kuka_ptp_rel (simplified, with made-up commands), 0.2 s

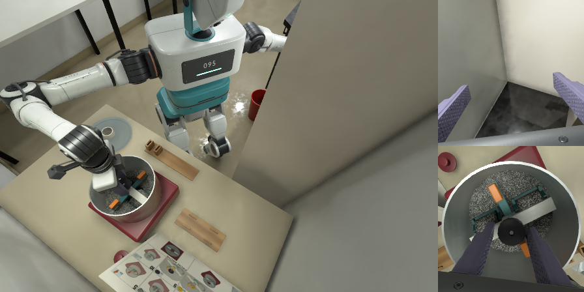R joints 120 80 -102 109 -79 105 127, 376 -411 979, 0 0 -100, -99 12 0, 51. L joints -5 66 60 119 -74 91 -5, 394 392 1137, 72 -46 -52, -50 -86 6, 128. Torso joints 301. Base. Camera 682 -284 1627, -40 29 -87, 46 89 8

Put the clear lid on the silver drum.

R: PTP_REL {A1 2.06, A2 -1.55, A3 1.82, A4 -2.20, A5 1.90, A6 3.52, A7 0.02}
L: PTP_REL {A1 0.00, A2 0.09, A3 -0.07, A4 0.02, A5 0.00, A6 -0.07, A7 0.06}
